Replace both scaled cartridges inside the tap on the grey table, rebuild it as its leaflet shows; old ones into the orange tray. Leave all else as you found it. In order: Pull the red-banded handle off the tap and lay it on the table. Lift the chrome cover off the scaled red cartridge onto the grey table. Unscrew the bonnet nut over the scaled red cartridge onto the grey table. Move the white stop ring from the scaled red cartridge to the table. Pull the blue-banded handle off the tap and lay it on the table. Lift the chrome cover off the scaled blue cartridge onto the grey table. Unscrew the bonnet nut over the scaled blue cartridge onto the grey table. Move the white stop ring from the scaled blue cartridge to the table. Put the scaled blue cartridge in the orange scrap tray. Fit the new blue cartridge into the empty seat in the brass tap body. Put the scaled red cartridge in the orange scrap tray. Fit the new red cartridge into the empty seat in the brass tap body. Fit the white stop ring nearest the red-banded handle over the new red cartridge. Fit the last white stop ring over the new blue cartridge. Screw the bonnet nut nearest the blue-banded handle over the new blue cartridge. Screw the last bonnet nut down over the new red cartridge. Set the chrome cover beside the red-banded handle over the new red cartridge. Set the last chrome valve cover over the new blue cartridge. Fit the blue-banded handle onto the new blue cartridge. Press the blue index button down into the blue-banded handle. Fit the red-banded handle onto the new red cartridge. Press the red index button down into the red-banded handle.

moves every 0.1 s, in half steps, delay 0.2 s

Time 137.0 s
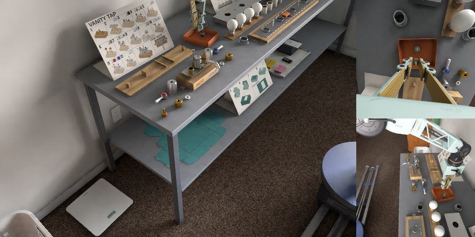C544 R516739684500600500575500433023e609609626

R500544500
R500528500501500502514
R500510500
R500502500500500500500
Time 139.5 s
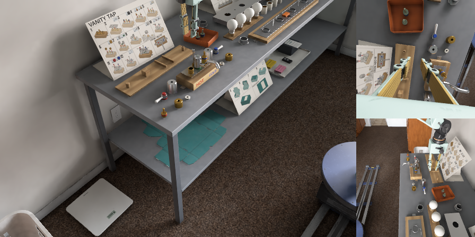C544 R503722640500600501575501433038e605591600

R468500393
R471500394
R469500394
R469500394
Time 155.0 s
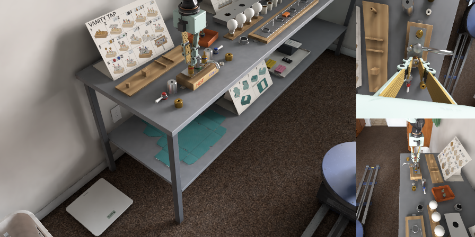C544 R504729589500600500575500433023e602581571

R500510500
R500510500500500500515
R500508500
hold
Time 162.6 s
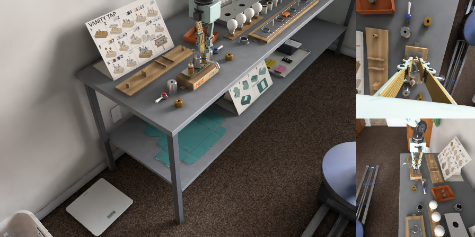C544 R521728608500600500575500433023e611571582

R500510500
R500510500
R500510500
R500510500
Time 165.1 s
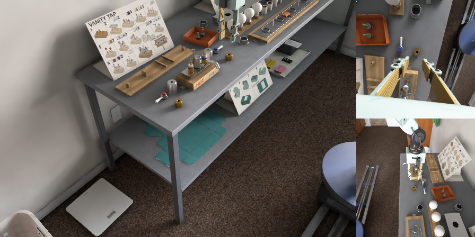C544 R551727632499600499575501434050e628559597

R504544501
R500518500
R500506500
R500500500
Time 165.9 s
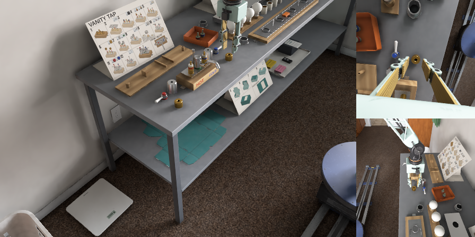C544 R554742634500600500575500433050e622567601

R500542500
R500546500
R498540501
R500526500
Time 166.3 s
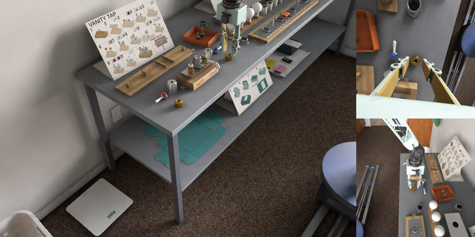C544 R555747634500600500575500433050e620570603

R500510500
hold
hold
R502500499500500500481
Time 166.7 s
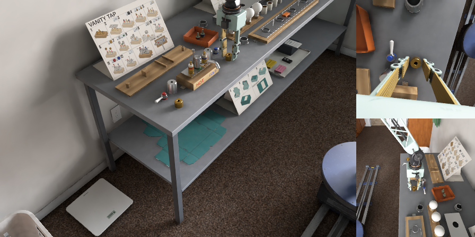C544 R554753634500600500575500433050e618574604

R500500500
hold
hold
hold
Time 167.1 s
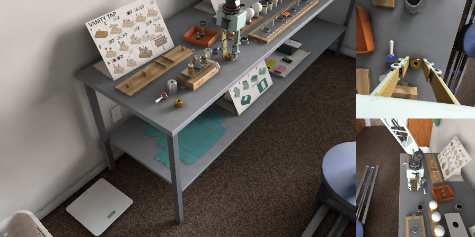C544 R554753634500600500575500433045e618574604

hold
R500500500500500500492
hold
hold
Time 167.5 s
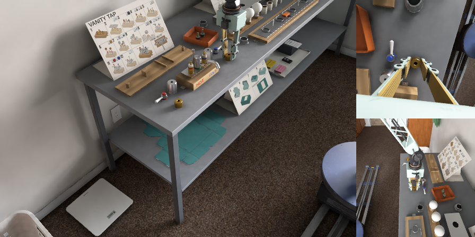C544 R554753634500600500575500433036e618574604

R500478500
R500452500
R500418500
R499398498
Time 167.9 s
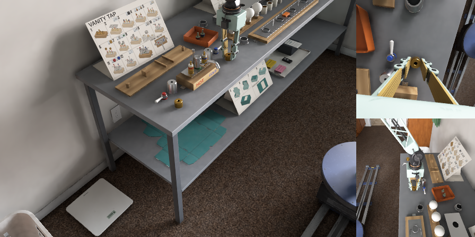C544 R554752634500600500575500433036e618573603

R494388495499492498500
R486388489499482498500
R470396477499470498500
R454406465499462498500
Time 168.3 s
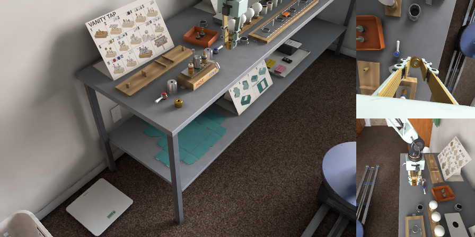C544 R554732634499600500576501435036e627561599

R433432451499460498500
R420462440499460498500
R411486432500460500500
R408498429498460501500
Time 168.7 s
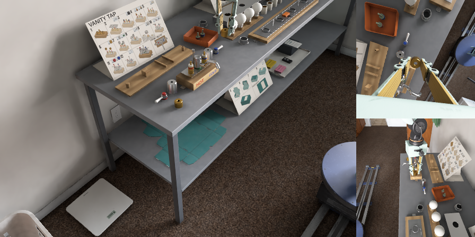C544 R545713627500600500589500455036e630554591

R413508432499466502500
R424522441499476502500
R451546462499486504500
R477570486
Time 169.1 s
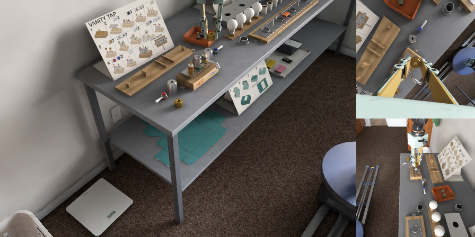C544 R527711613502600500598498481036e620562583

R495570497
R501550502
R502524501
hold
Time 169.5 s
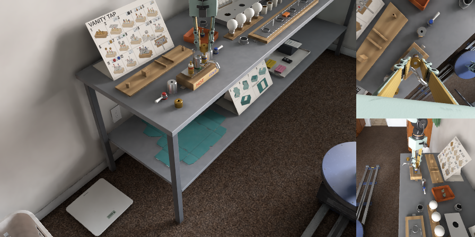C544 R520723608501600500599499488036e612570581

hold
R500500500
hold
hold
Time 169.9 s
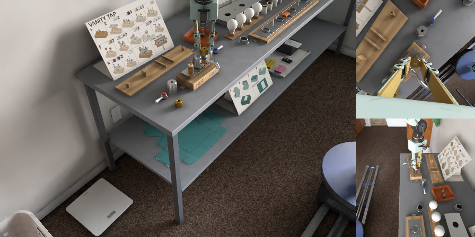C544 R521726608500600500599500487036e612571582

R500500500
R500504500
R500508500
R500510500
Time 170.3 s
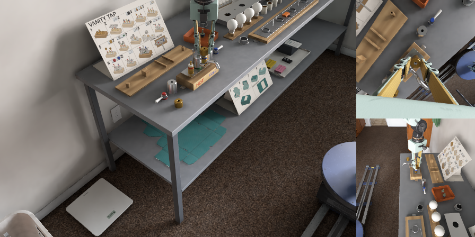C544 R521726608500600500599500487036e611571582

R500510500
R500510500
R500510500
R500510500
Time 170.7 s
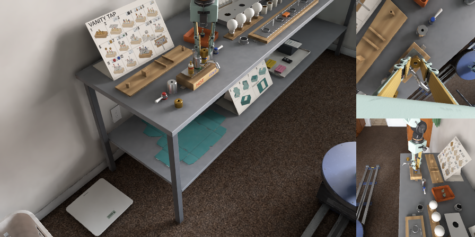C544 R521728608500600500599500487036e611572582

R500510500
R500510500
R500510500
R500510500
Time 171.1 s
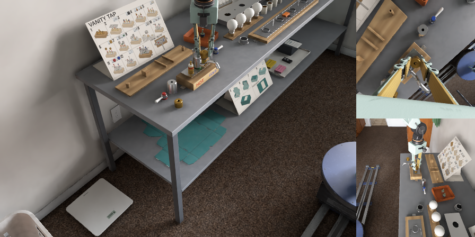C544 R521731608500600500599500487036e610573582

R502510499
R502510499
R500508500
hold
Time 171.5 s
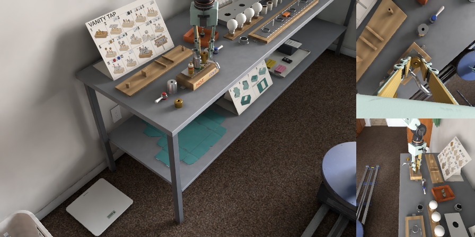C544 R521733608500600500599500487036e609574583

R500504500
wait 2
R500504500500534500500
R500502500500568500500
R500502500500582500500
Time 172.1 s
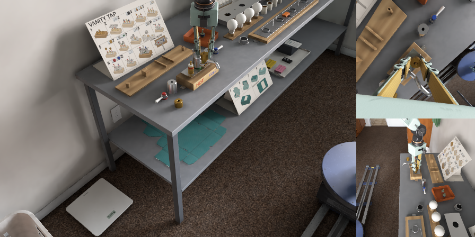C544 R521733608500600500599500487036e609575583

R500502500500576500510
R500502500500548500504
R500502500500518500500
hold
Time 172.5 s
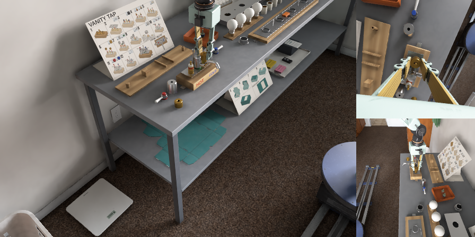C544 R521733608500600500580500440036e609575583

R498500499500500500500
R485500492
R475500485
R486500481
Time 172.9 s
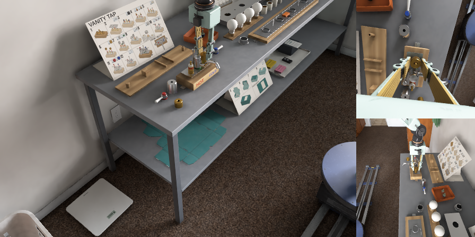C544 R521733608500600500575500433040e609575583

R508500485
R533498511
R544498535
R528498538
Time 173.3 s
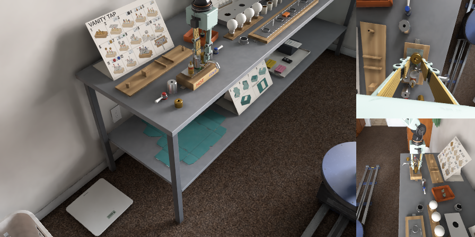C544 R519734605500600501575501433042e609575581

R500500523
R470500490
R458500464
R472500460
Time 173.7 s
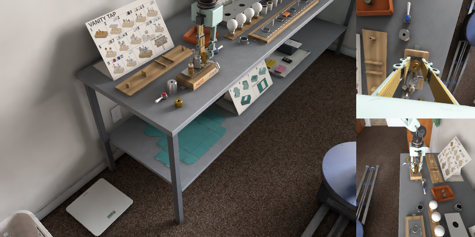C544 R523733611499600500575501433041e610574585

R501500477
R533500511
R544498535
R530500539
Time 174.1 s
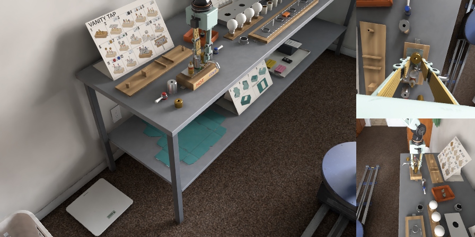C544 R518734605501600500575500433041e607576580

R500500523
R468502491
R458500464
R472500460
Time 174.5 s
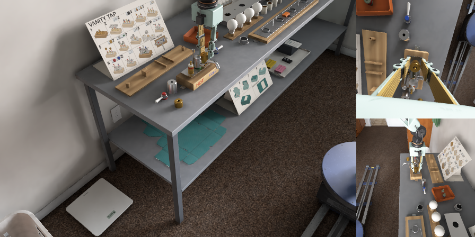C544 R523733611499600500575501433041e610574585

R501500477
R532498509
R544498535
R530500539
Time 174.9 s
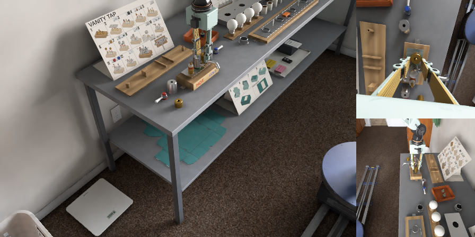C544 R518734605501600500575500433041e607576580

R500500523
R470500490
R456500465
R472500462
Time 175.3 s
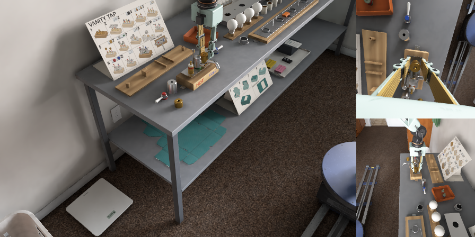C544 R523733611499600500575500433041e610574585

R501500477
R532498509
R544498535
R528498540
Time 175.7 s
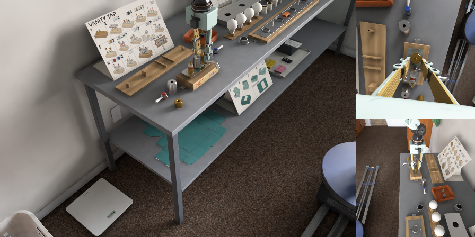C544 R518734605501600500575500433041e607576581

R500500523
R469500488
R458502462
R472500460
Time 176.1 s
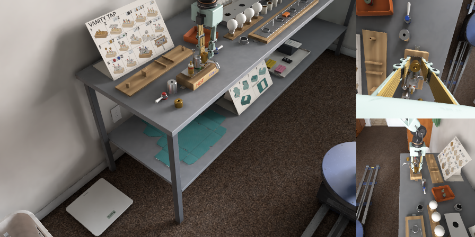C544 R523733611499600500575500434041e610574585

R502500479
R533498511
R544500535
R528500538
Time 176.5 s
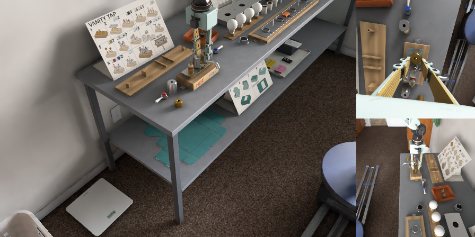C544 R518734605501600500575500433041e607576580

R499500523
R470500490
R458500464
R472500460
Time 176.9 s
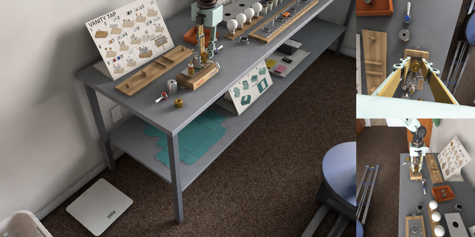C544 R523733611499600500575500434041e610574585

R501500477
R533500511
R544500535
R528500538
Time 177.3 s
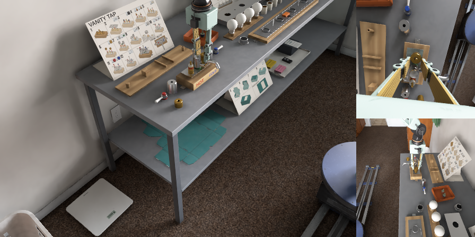C544 R518734605501600500575500433041e607576580

R500500523
R470500490
R458500464
R472500460
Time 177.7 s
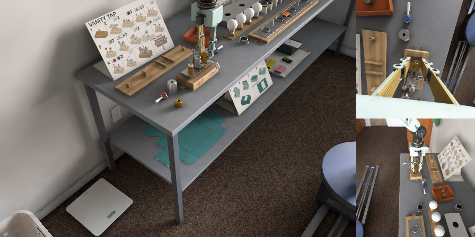C544 R523733611499600500575500433041e610574585

R501500477
R533500511
R546500535
R540500530
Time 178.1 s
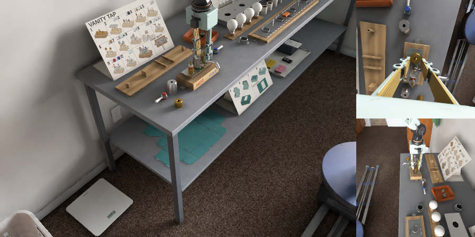C544 R518734605501600500575500433041e608576580

hold
hold
hold
R497500503
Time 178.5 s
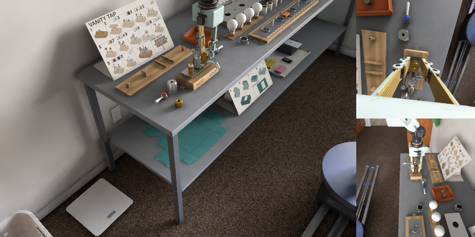C544 R524734611498600500574501433041e611572584

R483500507
R466500489
R458500464
R472500460
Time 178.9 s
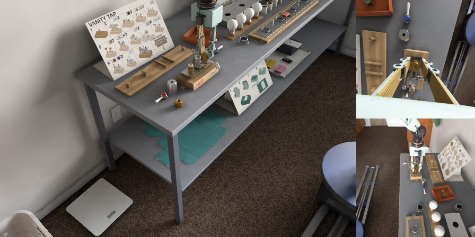C544 R522733611501600500575500433041e609575584

R501500477
R531500512
R544498537
R530498539
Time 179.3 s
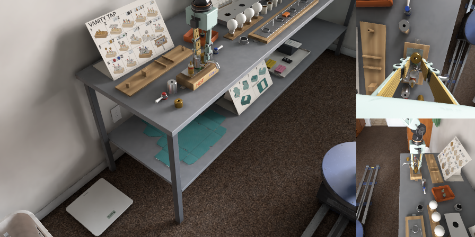C544 R518734605501600501575500433041e607576580

R500500523
R467502489
R458502462
R472500460
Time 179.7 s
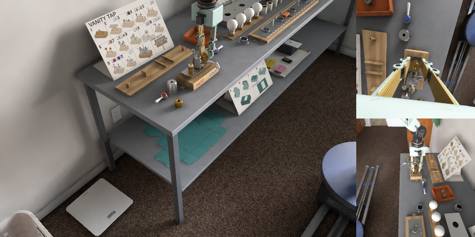C544 R523733611499600500575501433041e610574585

R501500477
R530498510
R544500535
R530500539
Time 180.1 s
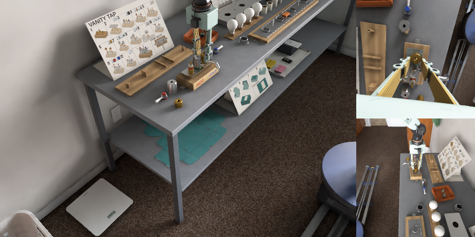C544 R518733605500600501575500433041e608576580

R501502525
R470502490
R456502465
R469500459
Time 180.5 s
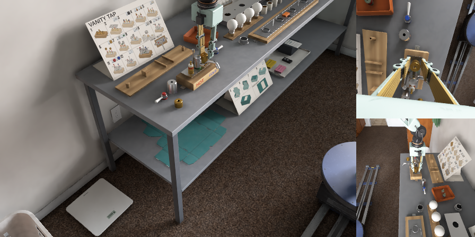C544 R523733611499600500575500434041e610574585

R496500474
R529498508
R544498535
R536498546
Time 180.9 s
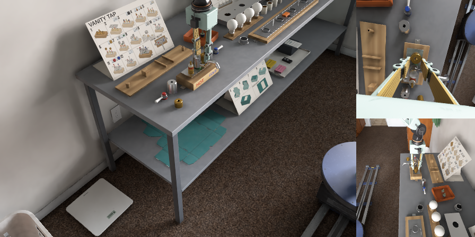C544 R518734605501600501575500434041e607576580

R512500534
R473502493
R458502464
R470500461
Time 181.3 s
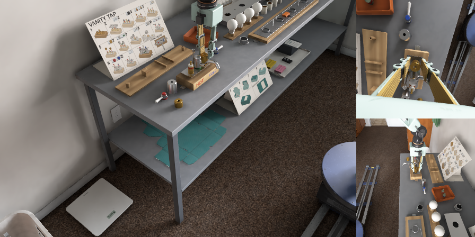C544 R523733611499600499575500434041e610574585

R496500472
R516498497
R522500517499496502500
R518500520498468499500
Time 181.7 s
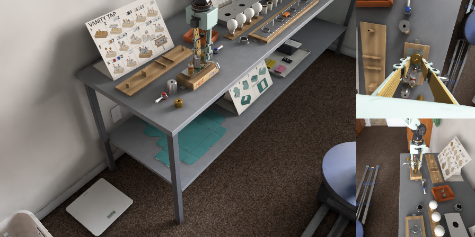C544 R518734605501600500575499434041e607576581

R508500512499440498490
R500502506499446498500
hold
R500502500500514500500
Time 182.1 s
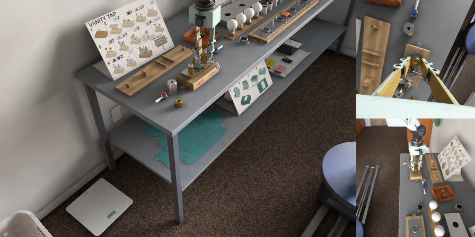C544 R521733608499600500588500452040e609574583

R500500500502542499500
R500500500502556499500
R500500500500556500492
R500500500500548500500
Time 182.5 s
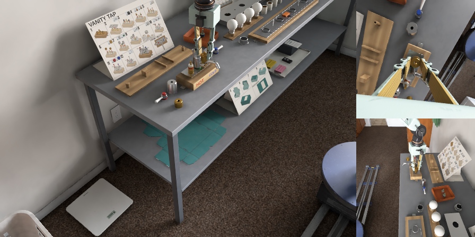C544 R521733608500600500586500450037e609575583

R500500500500544500500
R500500500500530500500
hold
hold
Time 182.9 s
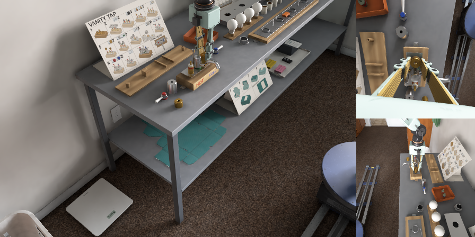C544 R521733608500600500562500422037e609575582

R500500500500502500510
R500500500500502500507
hold
hold
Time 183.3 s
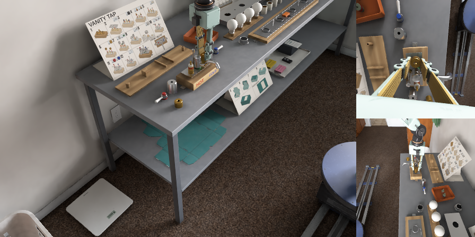C544 R521733608500600500561500420036e609575583

hold
hold
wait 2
R500480500
R500456500
